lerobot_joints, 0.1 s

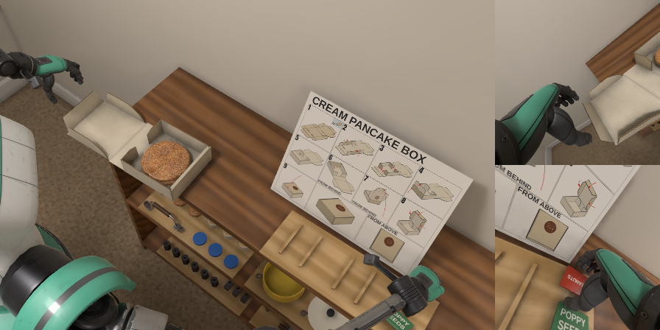R joints 68 63 -69 44 94 -40 -15, 589 -609 788, 0 0 -100, 98 -18 0, 69, tips 14 5 124, 21 88 125, 4 89 125, -13 89 122, -27 89 109. L joints 2 48 23 116 52 -76 4, 477 420 899, 8 -1 -100, -100 3 -8, 74, tips 15 -2 125, 21 -91 125, 4 -91 125, -13 -92 122, -28 -94 108. Torso joints 220. Base. Camera 13 -578 1948, 45 35 -82, 61 -79 0
{"right_j1.pos": 68.3, "right_j2.pos": 62.5, "right_j3.pos": -68.6, "right_j4.pos": 44.2, "right_j5.pos": 94.2, "right_j6.pos": -39.9, "right_j7.pos": -15.1, "right_grip.pos": 72, "right_thumb_x.pos": 14.4, "right_thumb_y.pos": 4.7, "right_thumb_z.pos": 124.0, "right_index_x.pos": 21.2, "right_index_y.pos": 88.3, "right_index_z.pos": 125.2, "right_middle_x.pos": 4.0, "right_middle_y.pos": 88.7, "right_middle_z.pos": 125.2, "right_ring_x.pos": -12.8, "right_ring_y.pos": 88.9, "right_ring_z.pos": 121.9, "right_little_x.pos": -27.3, "right_little_y.pos": 89.3, "right_little_z.pos": 109.2, "left_j1.pos": 1.9, "left_j2.pos": 48.5, "left_j3.pos": 23.5, "left_j4.pos": 116.4, "left_j5.pos": 52.3, "left_j6.pos": -75.9, "left_j7.pos": 4.4, "left_grip.pos": 77, "left_thumb_x.pos": 14.9, "left_thumb_y.pos": -2.4, "left_thumb_z.pos": 124.7, "left_index_x.pos": 21.1, "left_index_y.pos": -91.3, "left_index_z.pos": 125.2, "left_middle_x.pos": 4.1, "left_middle_y.pos": -91.2, "left_middle_z.pos": 124.9, "left_ring_x.pos": -12.6, "left_ring_y.pos": -92.1, "left_ring_z.pos": 121.6, "left_little_x.pos": -28.0, "left_little_y.pos": -93.5, "left_little_z.pos": 107.6, "t1.pos": 220.1, "forward.pos": 0.0, "left.pos": 0.0, "turn_left.pos": 0.0}

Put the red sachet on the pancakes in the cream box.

{"right_j1.pos": 68.0, "right_j2.pos": 62.4, "right_j3.pos": -68.6, "right_j4.pos": 44.0, "right_j5.pos": 94.3, "right_j6.pos": -39.6, "right_j7.pos": -15.2, "right_grip.pos": 72, "right_thumb_x.pos": 15.0, "right_thumb_y.pos": 4.5, "right_thumb_z.pos": 124.0, "right_index_x.pos": 21.2, "right_index_y.pos": 88.4, "right_index_z.pos": 125.2, "right_middle_x.pos": 4.0, "right_middle_y.pos": 88.6, "right_middle_z.pos": 124.9, "right_ring_x.pos": -12.8, "right_ring_y.pos": 89.0, "right_ring_z.pos": 121.9, "right_little_x.pos": -28.0, "right_little_y.pos": 90.5, "right_little_z.pos": 109.1, "left_j1.pos": 1.9, "left_j2.pos": 48.5, "left_j3.pos": 23.4, "left_j4.pos": 116.4, "left_j5.pos": 52.3, "left_j6.pos": -75.9, "left_j7.pos": 4.4, "left_grip.pos": 77, "left_thumb_x.pos": 14.7, "left_thumb_y.pos": -2.9, "left_thumb_z.pos": 124.7, "left_index_x.pos": 21.1, "left_index_y.pos": -91.4, "left_index_z.pos": 125.2, "left_middle_x.pos": 4.1, "left_middle_y.pos": -91.3, "left_middle_z.pos": 124.9, "left_ring_x.pos": -12.6, "left_ring_y.pos": -92.3, "left_ring_z.pos": 121.6, "left_little_x.pos": -27.9, "left_little_y.pos": -93.7, "left_little_z.pos": 108.0, "t1.pos": 219.9, "forward.pos": 0.0, "left.pos": 0.0, "turn_left.pos": 0.0}
